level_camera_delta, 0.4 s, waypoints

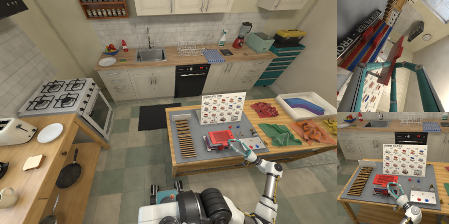R 475 852 357, -76 -11 64, 6 -99 -9, 3, tips 0 -11 197, 3 5 197, -4 5 197. Base. Camera 997, -1 79 61, 100 1 0

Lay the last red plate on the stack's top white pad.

R500504500500500500545t500531485i466476477m535477477
